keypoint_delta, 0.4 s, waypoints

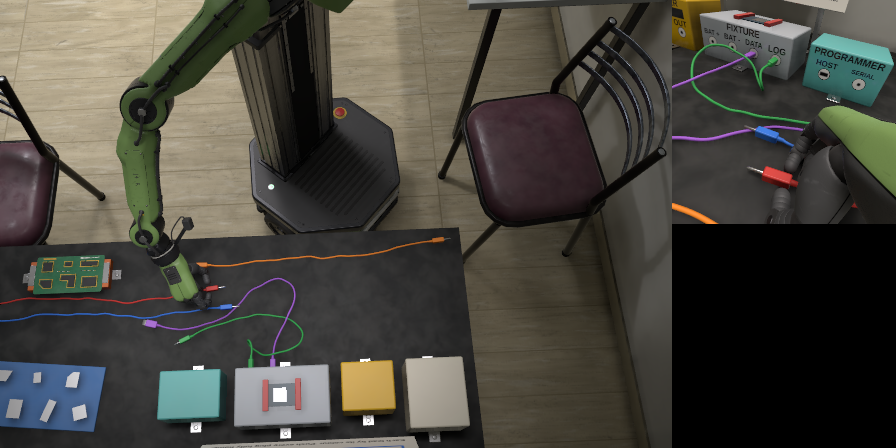R -326 1475 427, 41 91 6, 15 0 -99, 9, tips 18 29 106, 18 64 108, 6 43 74, -10 41 66. Base. Camera 1471, -2 93 37, 100 2 0

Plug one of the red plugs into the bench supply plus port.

R500502499501500495499500509t499504500i501492500m500500500r500500500 B500500500
